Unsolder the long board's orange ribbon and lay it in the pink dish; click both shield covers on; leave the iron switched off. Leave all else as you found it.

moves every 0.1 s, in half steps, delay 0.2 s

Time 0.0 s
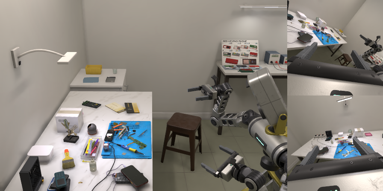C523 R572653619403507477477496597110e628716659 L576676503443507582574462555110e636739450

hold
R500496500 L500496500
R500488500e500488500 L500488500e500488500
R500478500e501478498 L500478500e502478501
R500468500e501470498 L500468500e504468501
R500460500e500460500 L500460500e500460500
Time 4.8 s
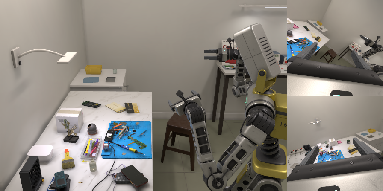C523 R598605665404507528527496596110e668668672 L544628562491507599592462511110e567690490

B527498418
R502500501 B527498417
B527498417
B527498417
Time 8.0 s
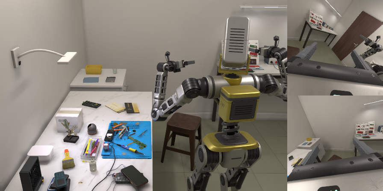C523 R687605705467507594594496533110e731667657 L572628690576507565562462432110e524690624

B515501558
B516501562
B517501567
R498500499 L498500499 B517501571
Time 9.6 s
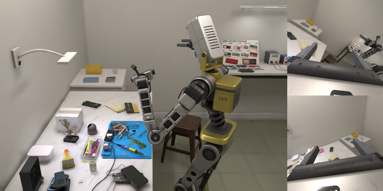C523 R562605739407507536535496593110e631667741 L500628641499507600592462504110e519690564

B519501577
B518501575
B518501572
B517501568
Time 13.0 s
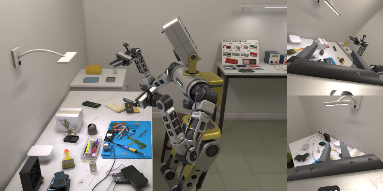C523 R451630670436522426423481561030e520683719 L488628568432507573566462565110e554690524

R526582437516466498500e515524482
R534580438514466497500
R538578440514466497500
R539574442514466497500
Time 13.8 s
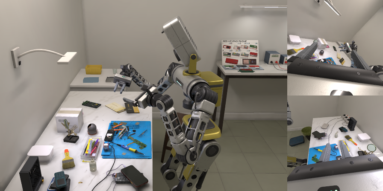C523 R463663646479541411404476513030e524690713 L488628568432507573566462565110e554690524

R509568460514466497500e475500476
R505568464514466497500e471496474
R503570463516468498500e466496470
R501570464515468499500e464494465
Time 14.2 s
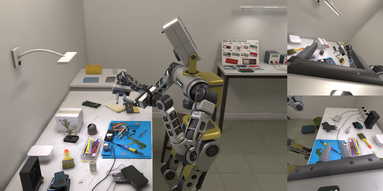C523 R467681635506551414404479481030e518691707 L488628568432507573566462565110e554690524

R498568465513466499500
R498568465514466497500
R500568466516468498500
R500568466515466499500
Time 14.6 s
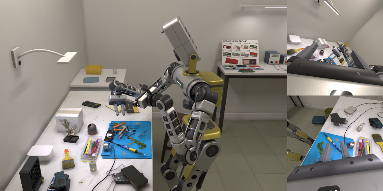C523 R467696627528560425412484455030e510689698 L488628568432507573566462565110e554690524

R500568466513466499500e458478452
R498568465514468497500e458472448
R497566469513470499500
R496560471513472499500
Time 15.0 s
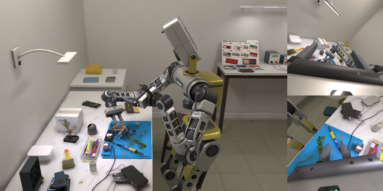C523 R468712619547566442427492432030e501684687 L488628568432507573566462565110e554690524

R498546478511478500500
R499528487506486500500
R500514496504494501500
R498504499502498501500
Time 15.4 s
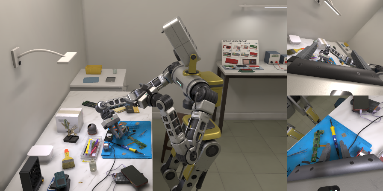C523 R467722613557570457441499419030e497680676 L488628568432507573566462565110e554690524

hold
hold
R508510497500500500470
R517522494
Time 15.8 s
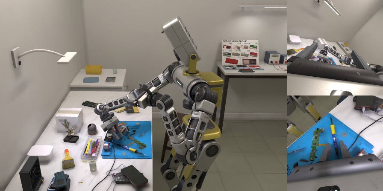C523 R467724613558571460444500417030e496679673 L488628568432507573566462565110e554690524

R520526493
R517524494500502500500
R517524494
R517524494
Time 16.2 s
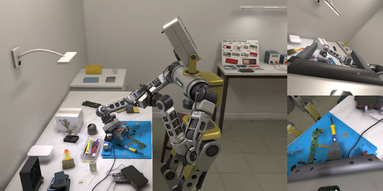C523 R470728612558571460443500417000e498682674 L488628568432507573566462565110e554690524

R510522495
R503520497
R503520499
R505520498
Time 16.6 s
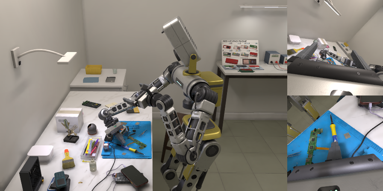C523 R473733610558571460443500418000e500684674 L488628568432507573566462565110e554690524

R510522497
R513522494
R516520491
R518518492
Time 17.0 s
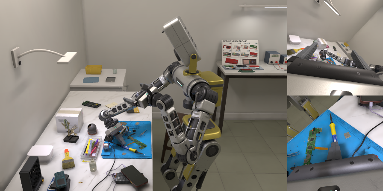C523 R473734610558570459443499418000e500684673 L488628568432507573566462565110e554690524

R507510498
R499500502
R499486502
R503474499500500500526
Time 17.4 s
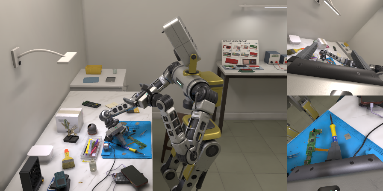C523 R474734610558571459443499418000e500685674 L488628568432507573566462565110e554690524

R525478484497500497500
R549492467495500492500e524524494
R559498458493500491500
R556500459493500491500
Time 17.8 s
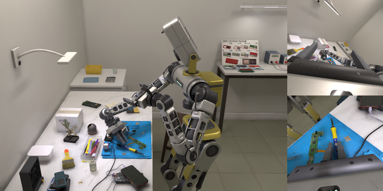C523 R476730608559570459443500418026e501685675 L488628568432507573566462565110e554690524

R535500477
R512500492
hold
hold
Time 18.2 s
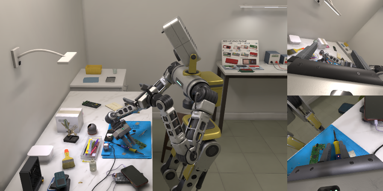C523 R487730601563564456443500418026e506690674 L488628568432507573566462565110e554690524

R498524499
R498548499500498500500
R499546502
R499530502
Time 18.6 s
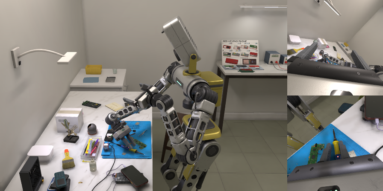C523 R487735601563564457443500418026e506690672 L488628568432507573566462565110e554690524

R500516500500500500500
hold
hold
R499506502502500501474
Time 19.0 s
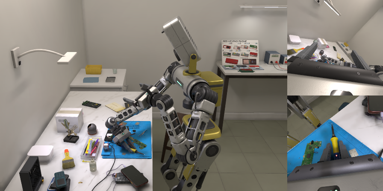C523 R487739600564564457444500417026e506690670 L488628568432507573566462565110e554690524

hold
hold
hold
hold
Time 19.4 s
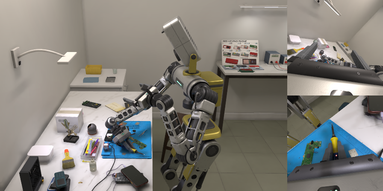C523 R487739600564564457444500417016e506690670 L488628568432507573566462565110e554690524

hold
R501498503
R499490502
R497474501500496504500
R496464500503492508500
R491462501506486513500
R489466502508482518500
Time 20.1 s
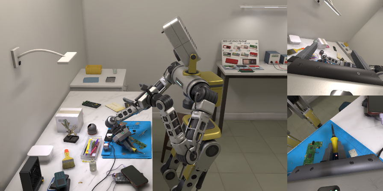C523 R487736601563565458445500417016e506690671 L488628568432507573566462565110e554690524

R489468502509478523500
R488468504510476523500
R488468504510476523500
R488470504510476523500e472468496
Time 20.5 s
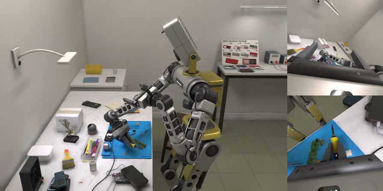C523 R484728601558577472458498409016e500684670 L488628568432507573566462565110e554690524

R486472508509478521500e469462503
R481478516508480518500e473462509
R476492536505486515500
R471506553503492510500e487482540
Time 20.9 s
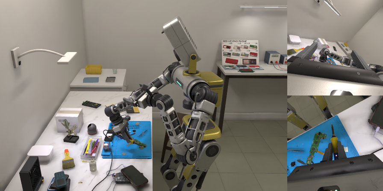C523 R482722602548586486473499404016e495679670 L488628568432507573566462565110e554690524

R467518569501496503500e490482554
R466522579
R466526579
R468528573
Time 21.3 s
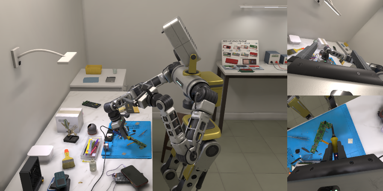C523 R475723615543590492481500402016e492674681 L488628568432507573566462565110e554690524

R474526557
R483524539
R490520520
R497514507
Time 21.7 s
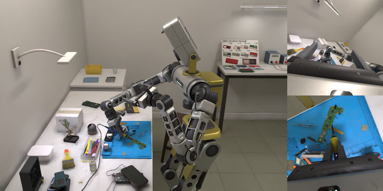C523 R468729630543590491481500402016e493674688 L488628568432507573566462565110e554690524

hold
hold
hold
hold
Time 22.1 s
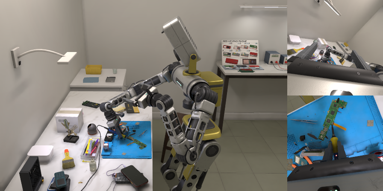C523 R468731631543590492481500402016e493674688 L488628568432507573566462565110e554690524

hold
L500498504501502503500
L500494511502504505500e499502502
L498490516503506510500e500500500
L498484521506510513500e499502502
L500482528507512515500e500504506
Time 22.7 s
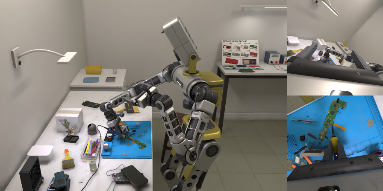C523 R468731631543590492481500402016e493674688 L488626570434503575569464562110e554690524

L501478532509512521500e502506507
L501474532512512524500e502506507
L501470532516512525500e501506509
L500468534520510527500e500508511
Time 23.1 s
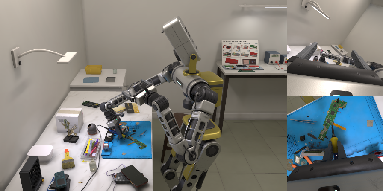C523 R468731631543590492481500402016e493674688 L488621577442488580580471553110e554691526

L499466532522508526500e500508511
L494466526525504524500e502508511
L490468520529500524500e503510514
L484472513533494521500e502512516
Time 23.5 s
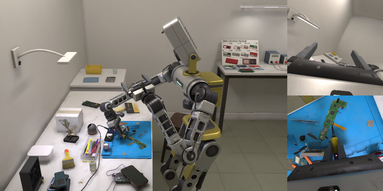C523 R468731631543590492481500402016e493674688 L487615583450468581587479545110e554692527

L476478508534488517500e501510515
L467488502534484511500e503510514
L456502496533478504500e502510516
L447520493531470497500e504512517
